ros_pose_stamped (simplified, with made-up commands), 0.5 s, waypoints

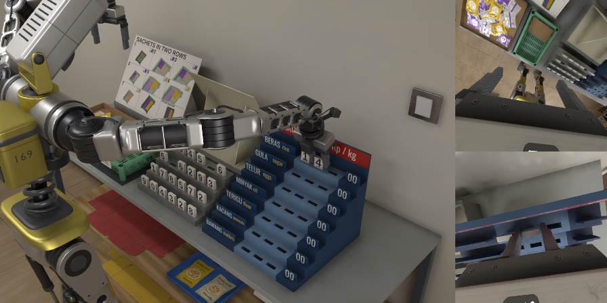R 616 -484 225, 36 0 -93, 1 -100 1, 37. L 403 220 469, 0 0 -100, 30 -95 0, 110. Base. Camera -445 -1208 1043, 59 61 -53, 71 -70 -2
right_pose: {position: {x: 0.6160, y: -0.4838, z: 0.2247}, orientation: {x: 0.983, y: 0.007, z: 0.182, w: 0.003}}
right_gripper: {position: 0.0368}
left_pose: {position: {x: 0.4030, y: 0.2204, z: 0.4690}, orientation: {x: -0.989, y: -0.151, z: 0.000, w: 0.000}}
left_gripper: {position: 0.1100}
base: {forward: 0.0000, left: 0.0000, turn_left: 0.000}

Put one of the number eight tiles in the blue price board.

right_pose: {position: {x: 0.6068, y: -0.4842, z: 0.2444}, orientation: {x: 0.983, y: 0.006, z: 0.182, w: -0.003}}
left_pose: {position: {x: 0.4029, y: 0.2204, z: 0.4697}, orientation: {x: -0.989, y: -0.151, z: 0.000, w: 0.000}}
